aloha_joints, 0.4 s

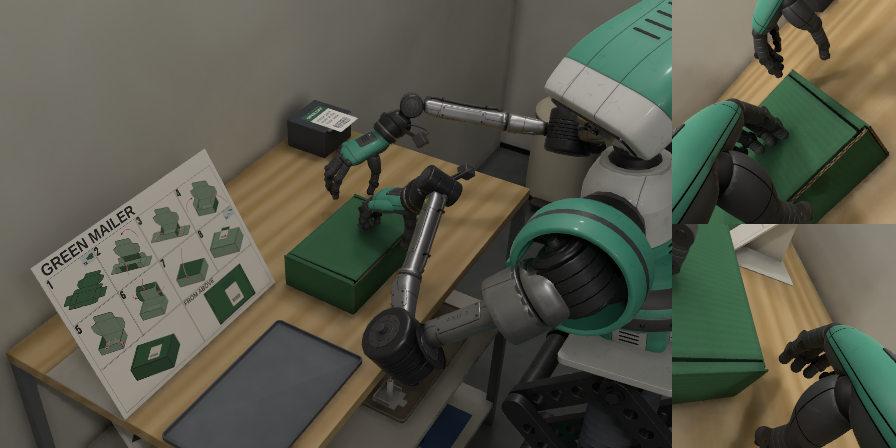R joints 60 35 -47 74 80 -57 -34, 636 -138 865, 10 13 -99, 59 79 17, 67, tips 15 6 124, 22 89 126, 4 88 125, -12 88 121, -27 86 110. L joints 56 24 -65 115 18 -86 56, 483 -32 887, 13 -2 -99, -96 26 -13, 68, tips 15 -7 124, 21 -89 126, 4 -90 125, -13 -88 122, -27 -88 110. Torso joints 235. Base. Camera -186 1189 1954, 44 -67 -60, -84 -54 -1
[0.984, 0.417, -1.135, 2.002, 0.321, -1.496, 0.981, 0.70, 0.015, -0.007, 0.124, 0.021, -0.089, 0.126, 0.004, -0.090, 0.125, -0.013, -0.088, 0.122, -0.027, -0.088, 0.110, 1.046, 0.615, -0.822, 1.296, 1.393, -0.995, -0.591, 0.70, 0.015, 0.006, 0.124, 0.022, 0.089, 0.126, 0.004, 0.088, 0.125, -0.012, 0.088, 0.121, -0.027, 0.086, 0.110, 0.235, 0.000, 0.000, 0.000]

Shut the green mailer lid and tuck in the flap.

[0.978, 0.420, -1.136, 1.996, 0.327, -1.494, 0.977, 0.68, 0.015, -0.007, 0.124, 0.021, -0.086, 0.125, 0.003, -0.085, 0.125, -0.012, -0.088, 0.122, -0.027, -0.090, 0.109, 0.942, 0.705, -0.712, 1.396, 1.381, -0.783, -0.497, 0.59, 0.015, 0.011, 0.124, 0.021, 0.083, 0.126, 0.004, 0.083, 0.125, -0.012, 0.083, 0.121, -0.027, 0.085, 0.109, 0.235, 0.000, 0.000, 0.000]
